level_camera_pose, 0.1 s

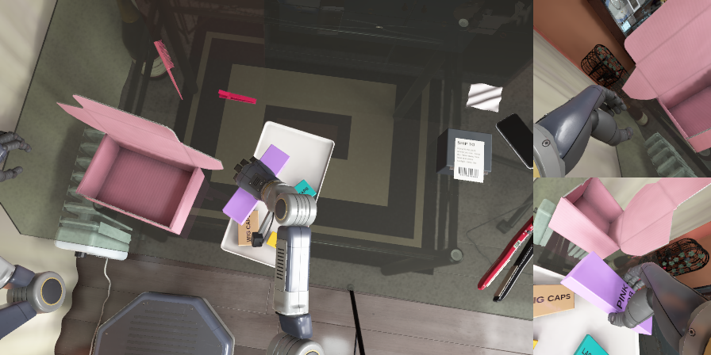R -39 1051 272, 6 97 24, -82 -10 57, 55, tips 15 7 124, 21 77 125, 4 77 125, -12 78 122, -28 74 109. L -557 916 296, 12 94 32, -33 34 -88, 35, tips 15 -22 124, 21 -72 126, 4 -72 125, -12 -73 122, -27 -75 109. Base. Camera 1919, -1 96 27, 100 1 0
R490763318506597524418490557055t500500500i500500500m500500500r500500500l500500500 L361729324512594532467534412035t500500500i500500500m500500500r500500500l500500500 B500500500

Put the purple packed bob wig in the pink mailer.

R485759309506596527428485568040t501513500i500492499m500497499r500498500
